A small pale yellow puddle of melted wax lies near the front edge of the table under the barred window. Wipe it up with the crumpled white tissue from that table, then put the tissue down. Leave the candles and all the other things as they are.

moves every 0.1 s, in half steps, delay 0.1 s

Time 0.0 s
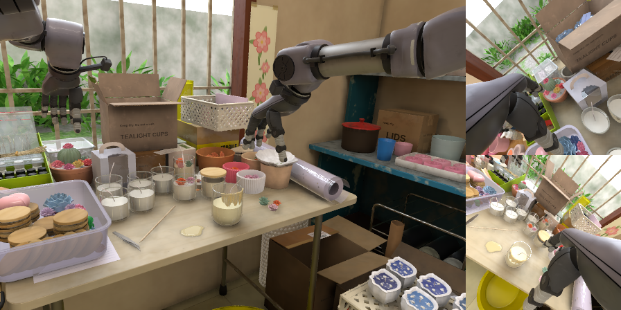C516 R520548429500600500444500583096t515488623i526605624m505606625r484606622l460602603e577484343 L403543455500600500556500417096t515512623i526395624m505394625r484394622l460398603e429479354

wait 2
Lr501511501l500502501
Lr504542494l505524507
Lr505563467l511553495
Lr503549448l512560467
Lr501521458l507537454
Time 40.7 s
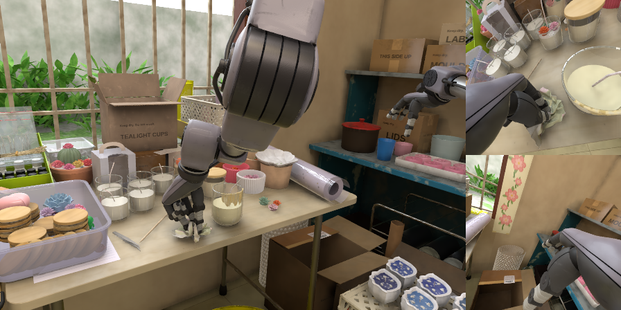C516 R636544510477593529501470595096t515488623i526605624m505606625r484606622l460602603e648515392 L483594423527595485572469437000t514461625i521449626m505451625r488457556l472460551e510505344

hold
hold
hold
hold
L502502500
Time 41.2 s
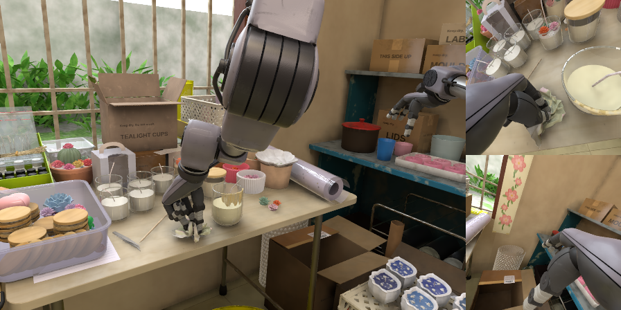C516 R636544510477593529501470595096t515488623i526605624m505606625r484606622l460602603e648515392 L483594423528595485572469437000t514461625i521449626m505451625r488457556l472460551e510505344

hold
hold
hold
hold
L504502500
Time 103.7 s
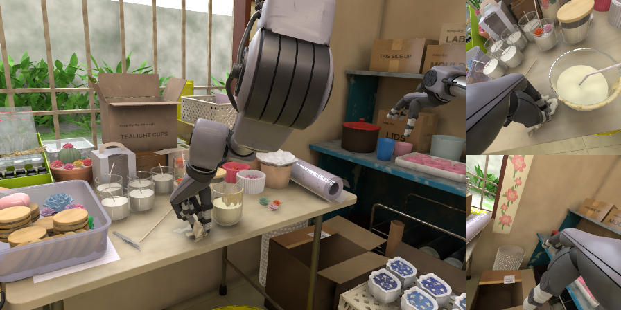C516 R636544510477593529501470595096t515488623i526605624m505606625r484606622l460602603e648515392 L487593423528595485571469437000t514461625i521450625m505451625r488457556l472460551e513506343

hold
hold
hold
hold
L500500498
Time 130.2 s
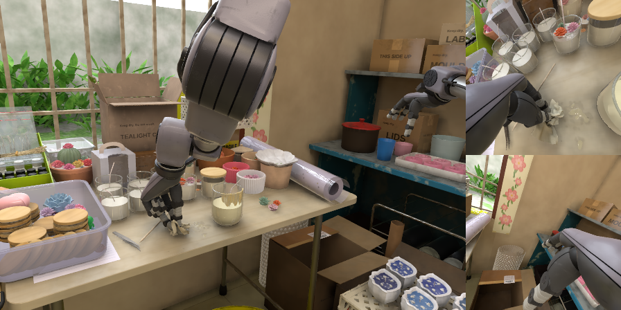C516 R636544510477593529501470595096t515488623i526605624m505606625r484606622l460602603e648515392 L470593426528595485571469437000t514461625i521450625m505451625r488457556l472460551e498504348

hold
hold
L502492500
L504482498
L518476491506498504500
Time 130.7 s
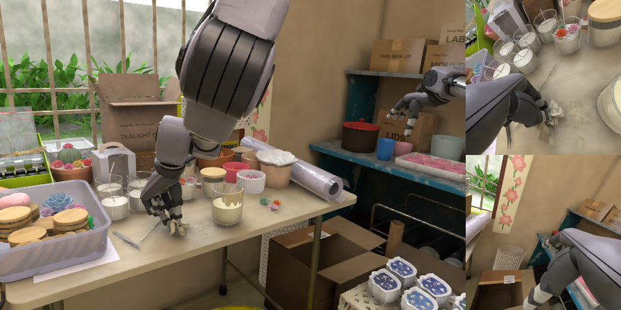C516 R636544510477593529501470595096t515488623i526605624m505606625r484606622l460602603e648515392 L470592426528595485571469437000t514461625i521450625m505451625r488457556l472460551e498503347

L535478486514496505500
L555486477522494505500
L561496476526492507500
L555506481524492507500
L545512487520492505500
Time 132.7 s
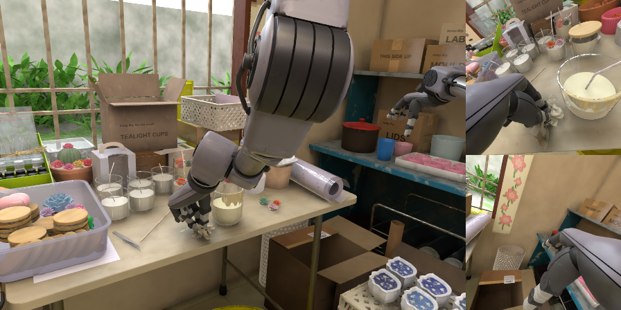C516 R636544510477593529501470595096t515488623i526605624m505606625r484606622l460602603e648515392 L485593424521597509578489438000t514461625i521450626m505451625r488457556l472460551e516503337

L498500502
hold
hold
hold
hold
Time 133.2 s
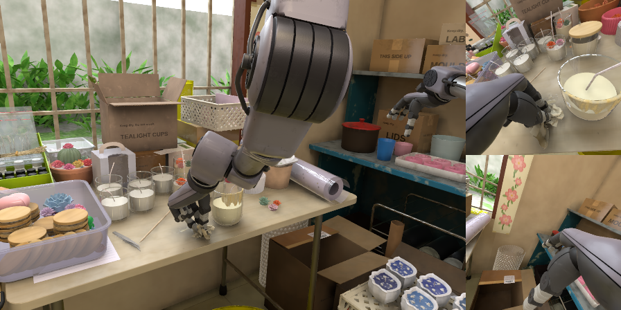C516 R636544510477593529501470595096t515488623i526605624m505606625r484606622l460602603e648515392 L485593424521597509578489438000t514461625i521450626m505451625r488457556l472460551e516503337

L500500502
hold
hold
L498500500
hold
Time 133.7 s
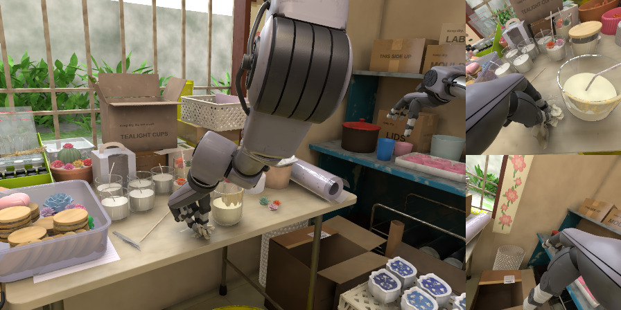C516 R636544510477593529501470595096t515488623i526605624m505606625r484606622l460602603e648515392 L485593424521597509578489438000t514461625i521450626m505451625r488457556l472460551e516503338

L498500502
hold
hold
hold
L500500502
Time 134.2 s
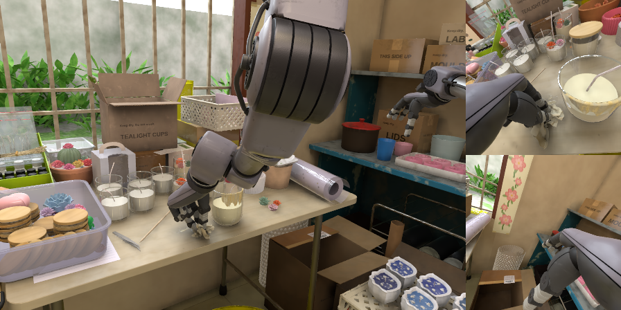C516 R636544510477593529501470595096t515488623i526605624m505606625r484606622l460602603e648515392 L485593425521597509578489438000t514461625i521450626m505451625r488457556l472460551e516503338

hold
hold
L498500502
hold
hold
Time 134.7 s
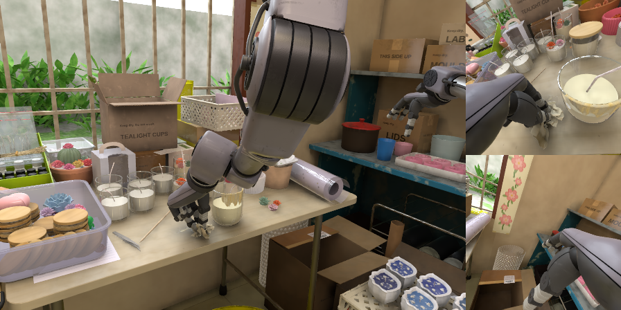C516 R636544510477593529501470595096t515488623i526605624m505606625r484606622l460602603e648515392 L484593425521597509578489438000t514461625i521450626m505451625r488457556l472460551e516503338

hold
hold
L500500502
hold
L500500502
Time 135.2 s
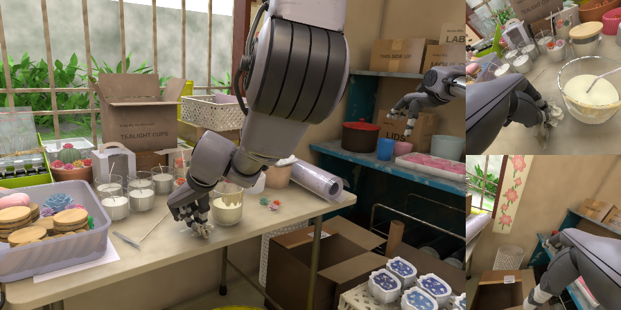C516 R636544510477593529501470595096t515488623i526605624m505606625r484606622l460602603e648515392 L484593425521597509578489438000t514461625i521450626m505451625r488457556l472460551e515503338

hold
L498500502
hold
hold
hold
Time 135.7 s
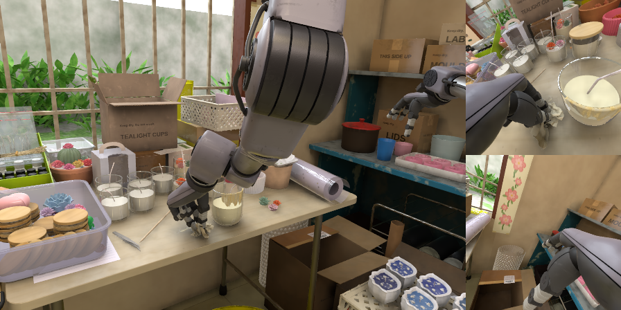C516 R636544510477593529501470595096t515488623i526605624m505606625r484606622l460602603e648515392 L484593426521597509578489438000t514461625i521450626m505451625r488457556l472460551e515503339

L500500502
hold
hold
hold
L500500502
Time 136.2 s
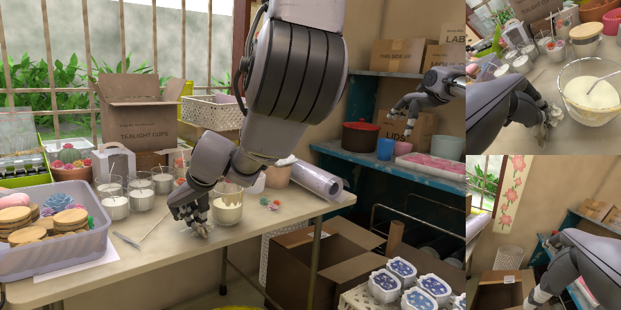C516 R636544510477593529501470595096t515488623i526605624m505606625r484606622l460602603e648515392 L484593426521597509578489438000t514461625i521450626m505451625r488457556l472460551e515503339

hold
hold
hold
L500500502
hold
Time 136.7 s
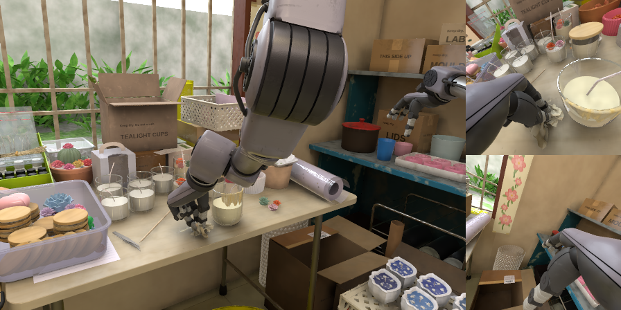C516 R636544510477593529501470595096t515488623i526605624m505606625r484606622l460602603e648515392 L484593426521597509578489438000t514461625i521450626m505451625r488457556l472460551e515504339

hold
hold
hold
L498500504
L498500506
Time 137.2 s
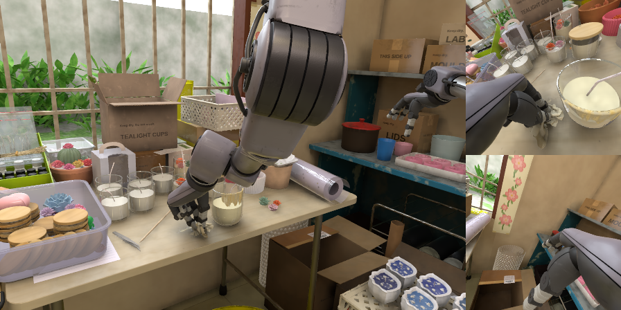C516 R636544510477593529501470595096t515488623i526605624m505606625r484606622l460602603e648515392 L484593427521597509578489438000t514461625i521450626m505451625r488457556l472460551e515504339

L496500508
L498500506
L498500506
L498500508
L496500508
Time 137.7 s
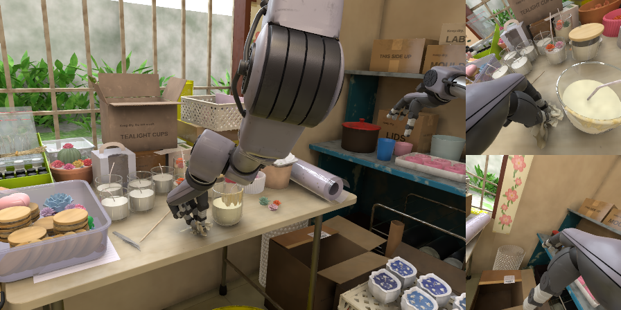C516 R636544510477593529501470595096t515488623i526605624m505606625r484606622l460602603e648515392 L483593428521597509578489438000t514461625i521450626m505451625r488457556l472460551e515504341

L496500508
L498500506
L498500506
L498500508
L498500508
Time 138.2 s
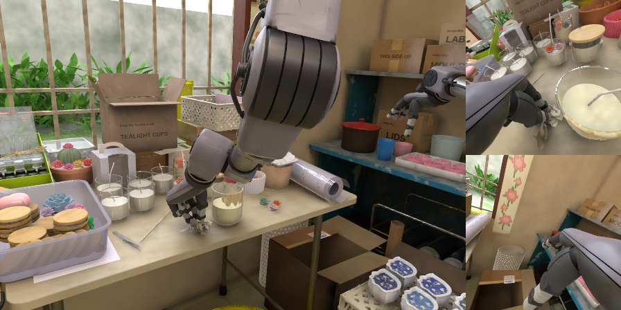C516 R636544510477593529501470595096t515488623i526605624m505606625r484606622l460602603e648515392 L483593430521597509578489438000t514461625i521450626m505451625r488457556l472460551e515505342

L498500506
L498500506
L498500508
L498500508
L498500508
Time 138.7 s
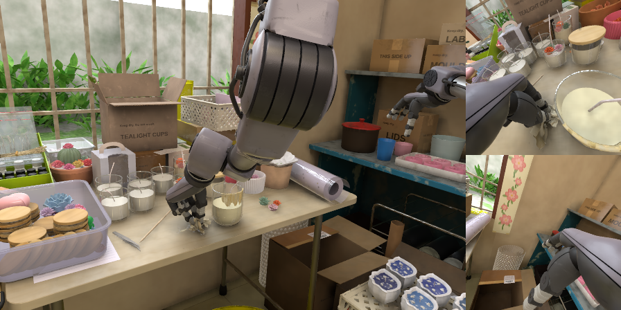C516 R636544510477593529501470595096t515488623i526605624m505606625r484606622l460602603e648515392 L482593432521597509578489438000t514461625i521450626m505451625r488457556l472460551e514506344

L498500506
L498500506
L498500506
L498500508
L498500508
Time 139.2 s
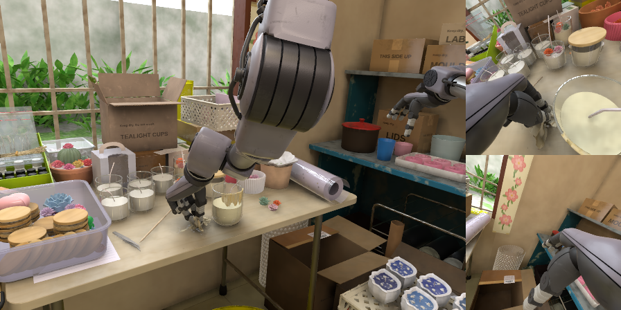C516 R636544510477593529501470595096t515488623i526605624m505606625r484606622l460602603e648515392 L482593434521597509578489438000t514461625i521450626m505451625r488457556l472460551e514507345

L498500508
L500500506
L500500504
hold
hold
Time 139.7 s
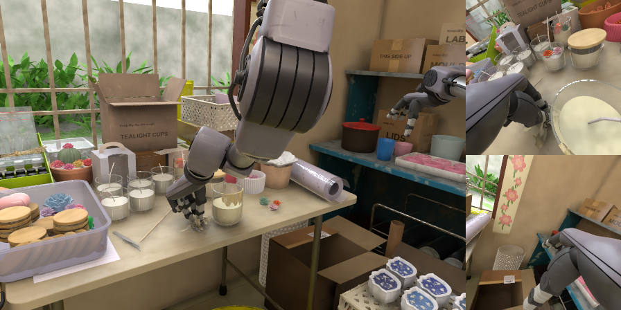C516 R636544510477593529501470595096t515488623i526605624m505606625r484606622l460602603e648515392 L482593436521597509578489438000t514461625i521450626m505451625r488457556l472460551e514507347

hold
hold
hold
hold
L500500502
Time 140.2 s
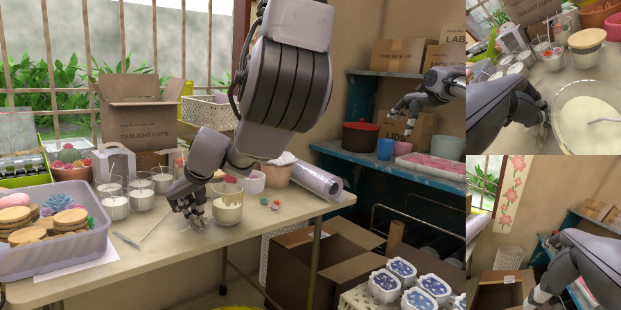C516 R636544510477593529501470595096t515488623i526605624m505606625r484606622l460602603e648515392 L482593436521597509578489438000t514461625i521450626m505451625r488457556l472460551e514507347

hold
hold
hold
hold
L500500502
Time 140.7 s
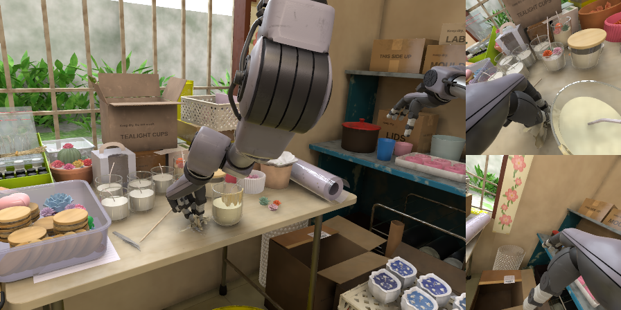C516 R636544510477593529501470595096t515488623i526605624m505606625r484606622l460602603e648515392 L482593436521597509578489438000t514461625i521450626m505451625r488457556l472460551e514507347

hold
hold
hold
hold
hold
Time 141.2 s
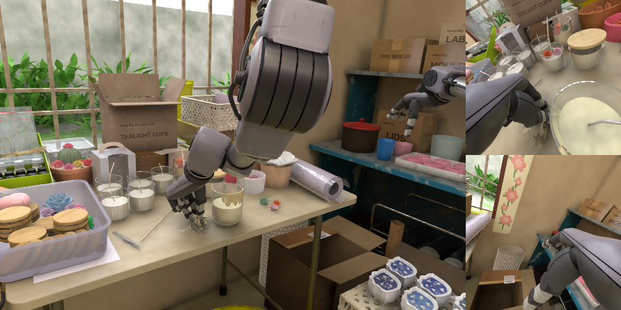C516 R636544510477593529501470595096t515488623i526605624m505606625r484606622l460602603e648515392 L482593436521597509578489438000t514461625i521450626m505451625r488457556l472460551e514508347

L500500502
hold
hold
hold
hold
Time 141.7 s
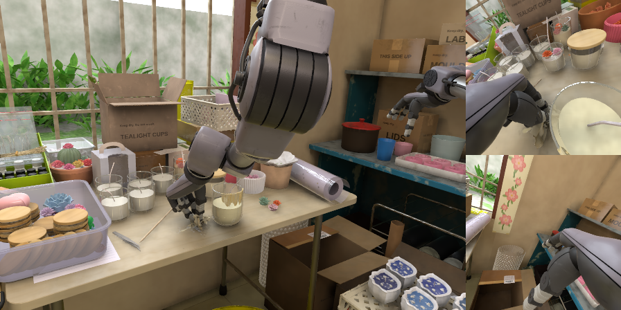C516 R636544510477593529501470595096t515488623i526605624m505606625r484606622l460602603e648515392 L482593436521597509578489438000t514461625i521450626m505451625r488457556l472460551e514508347

L500500502
hold
hold
hold
hold
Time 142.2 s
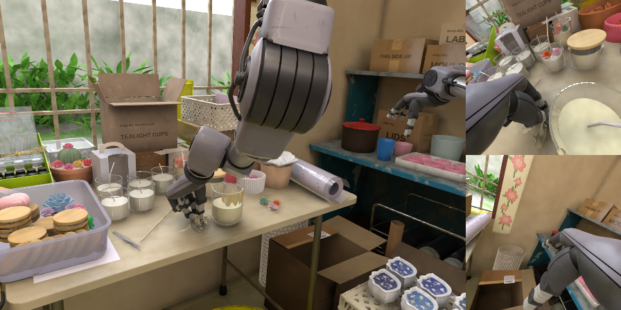C516 R636544510477593529501470595096t515488623i526605624m505606625r484606622l460602603e648515392 L482593437521597509578489438000t514461625i521450626m505451625r488457556l472460551e514508347

L500500502
hold
hold
hold
hold
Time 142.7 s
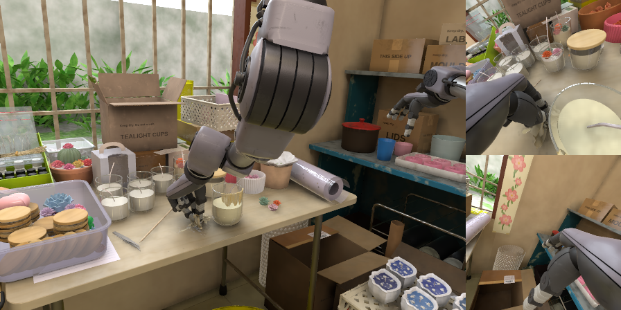C516 R636544510477593529501470595096t515488623i526605624m505606625r484606622l460602603e648515392 L482593437521597509578489438000t514461625i521450626m505451625r488457556l472460551e514508348

hold
L500500502
hold
hold
hold
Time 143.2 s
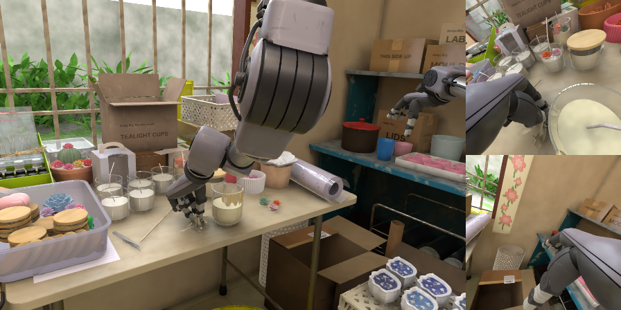C516 R636544510477593529501470595096t515488623i526605624m505606625r484606622l460602603e648515392 L482593437521597509578489438000t514461625i521450626m505451625r488457556l472460551e514508348

hold
L498500502
hold
hold
hold
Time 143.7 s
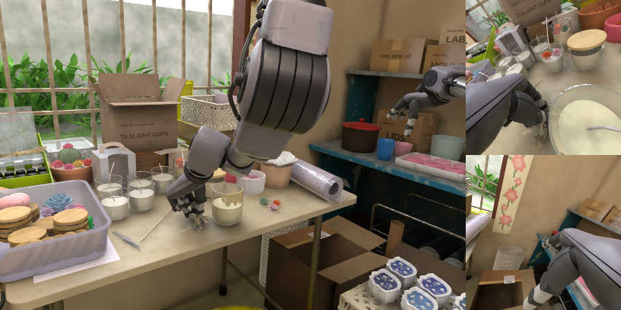C516 R636544510477593529501470595096t515488623i526605624m505606625r484606622l460602603e648515392 L481593437521597509578489438000t514461625i521450626m505451625r488457556l472460551e514508348

hold
L500498502
hold
L500500502
hold
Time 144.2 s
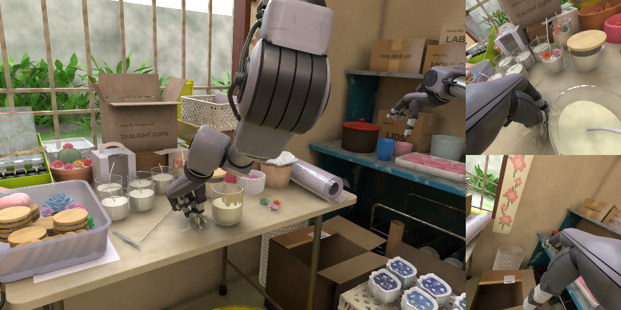C516 R636544510477593529501470595096t515488623i526605624m505606625r484606622l460602603e648515392 L481593437521597509578489438000t514461625i521450626m505451625r488457556l472460551e514508348

hold
hold
hold
hold
L498500500
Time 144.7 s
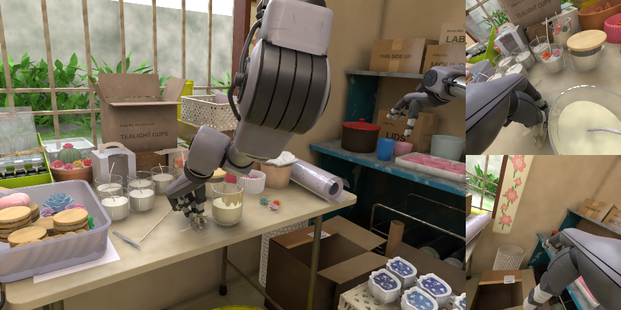C516 R636544510477593529501470595096t515488623i526605624m505606625r484606622l460602603e648515392 L481593438521597509578489438000t514461625i521450626m505451625r488457556l472460551e514508348

hold
L498500500
L498500500
L498500498
L498500498
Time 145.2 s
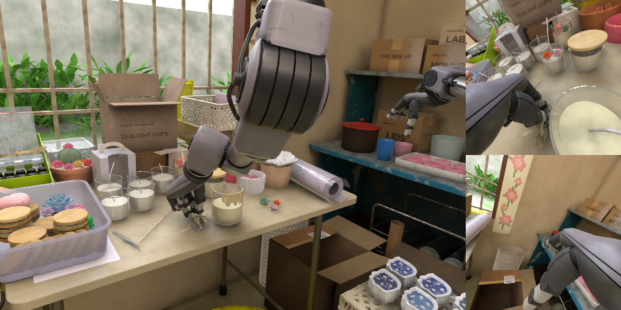C516 R636544510477593529501470595096t515488623i526605624m505606625r484606622l460602603e648515392 L481593438521597509578489438000t514461625i521450626m505451625r488457556l472460551e514508348

L498500498
hold
L498500498
hold
L498500498
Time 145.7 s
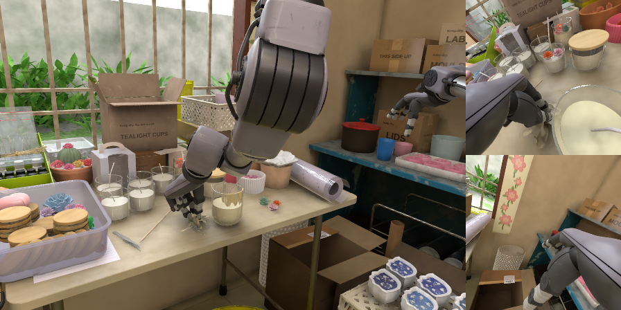C516 R636544510477593529501470595096t515488623i526605624m505606625r484606622l460602603e648515392 L480593437521597509578489438000t514461625i521450626m505451625r488457556l472460551e513508348

hold
L498500498
hold
L498500498
hold
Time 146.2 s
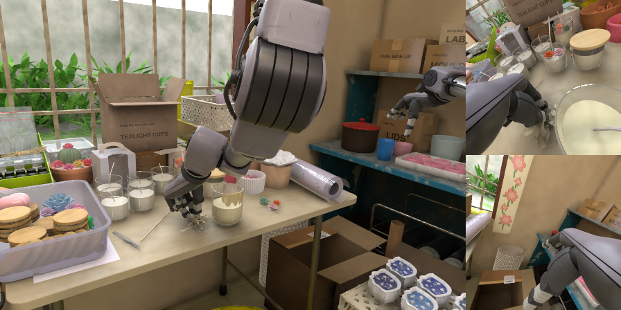C516 R636544510477593529501470595096t515488623i526605624m505606625r484606622l460602603e648515392 L480593437521597509578489438000t514461625i521450626m505451625r488457556l472460551e513508348

L498500498
hold
L498500500
L498500500
L498500498
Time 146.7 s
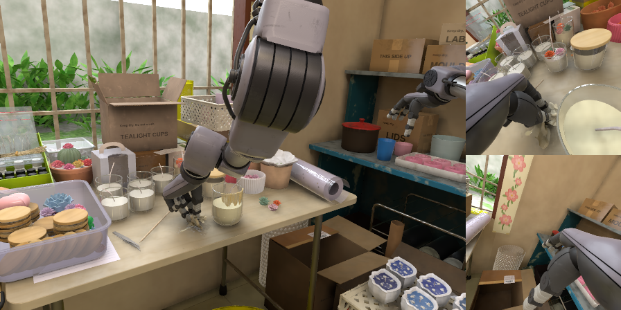C516 R636544510477593529501470595096t515488623i526605624m505606625r484606622l460602603e648515392 L480593437521597509578489438000t514461625i521450626m505451625r488457556l472460551e512507347

L498500498
L498500498
hold
L498500498
L498500498
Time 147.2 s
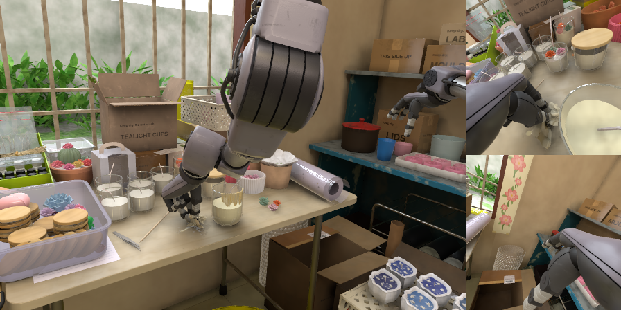C516 R636544510477593529501470595096t515488623i526605624m505606625r484606622l460602603e648515392 L479593436521597509578489438000t514461625i521450626m505451625r488457556l472460551e512507347

L498500498
L498500498
hold
L498500498
hold
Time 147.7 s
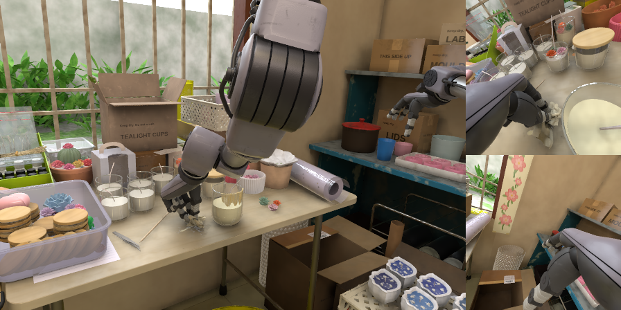C516 R636544510477593529501470595096t515488623i526605624m505606625r484606622l460602603e648515392 L479593436521597509578489438000t514461625i521450626m505451625r488457556l472460551e512507347

L498500498
hold
L498500498
hold
L498500498
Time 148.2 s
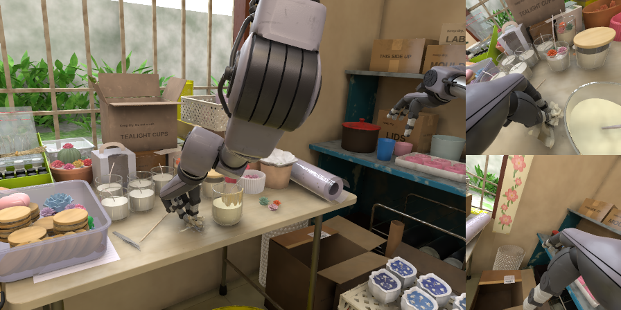C516 R636544510477593529501470595096t515488623i526605624m505606625r484606622l460602603e648515392 L478593435521597509578489438000t514461625i521450626m505451625r488457556l472460551e511507347

hold
L498500500
L498500500
L498500498
L498500498
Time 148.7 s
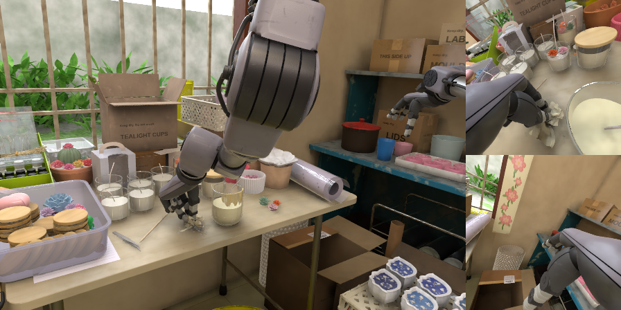C516 R636544510477593529501470595096t515488623i526605624m505606625r484606622l460602603e648515392 L478593435521597509578489438000t514461625i521450626m505451625r488457556l472460551e511507346

L498500498
hold
hold
L498500498
hold
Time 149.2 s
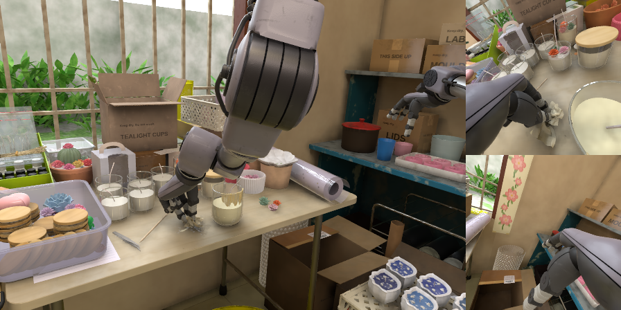C516 R636544510477593529501470595096t515488623i526605624m505606625r484606622l460602603e648515392 L477593435521597509578489438000t514461625i521450626m505451625r488457556l472460551e510506346

L498500498
hold
hold
hold
L498500500
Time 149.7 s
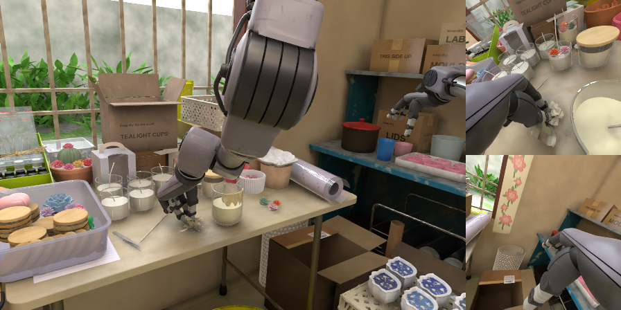C516 R636544510477593529501470595096t515488623i526605624m505606625r484606622l460602603e648515392 L477593434521597509578489438000t514461625i521450626m505451625r488457556l472460551e510506346

L498500498
hold
hold
L498500500
hold
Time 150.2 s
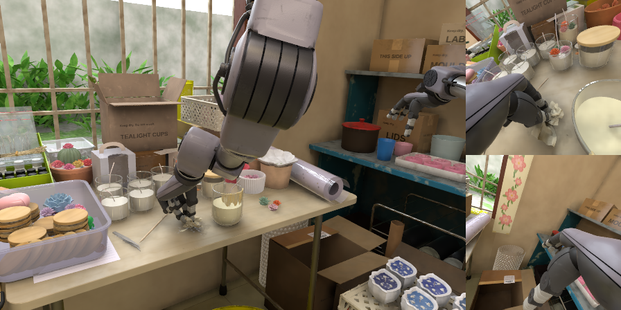C516 R636544510477593529501470595096t515488623i526605624m505606625r484606622l460602603e648515392 L477593434521597509578489438000t514461625i521450626m505451625r488457556l472460551e510506346

L498500498
hold
hold
L498500498
hold
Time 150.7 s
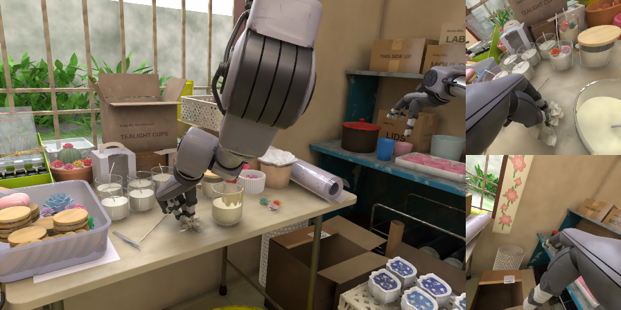C516 R636544510477593529501470595096t515488623i526605624m505606625r484606622l460602603e648515392 L476593434521597509578489438000t514461625i521450626m505451625r488457556l472460551e509506346

hold
hold
L498500498
hold
hold
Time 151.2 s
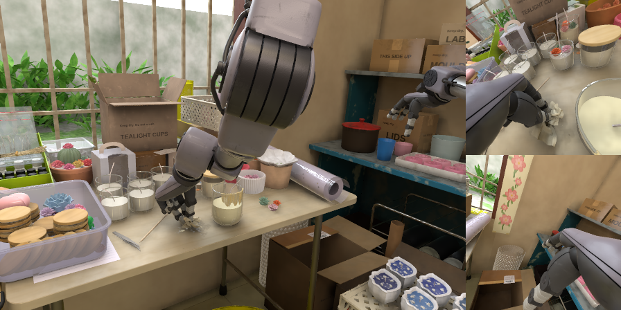C516 R636544510477593529501470595096t515488623i526605624m505606625r484606622l460602603e648515392 L476593433521597509578489438000t514461625i521450626m505451625r488457556l472460551e509506345

hold
L498500498
hold
hold
hold
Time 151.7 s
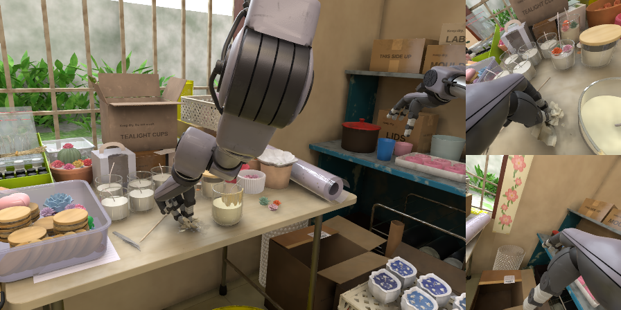C516 R636544510477593529501470595096t515488623i526605624m505606625r484606622l460602603e648515392 L475593433521597509578489438000t514461625i521450626m505451625r488457556l472460551e508506345

L498500500
L498500498
hold
L500500498
hold
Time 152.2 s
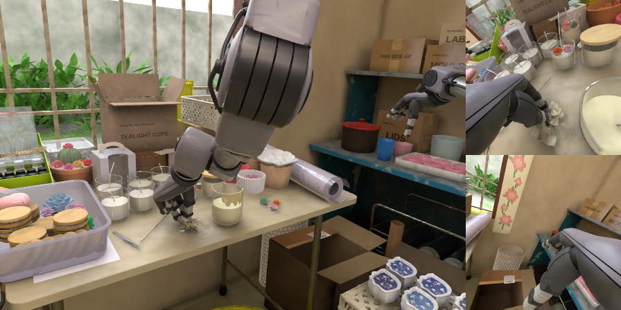C516 R636544510477593529501470595096t515488623i526605624m505606625r484606622l460602603e648515392 L475593433521597509578489438000t514461625i521450626m505451625r488457556l472460551e508505345

L498500498
hold
L498500498
hold
L498500500
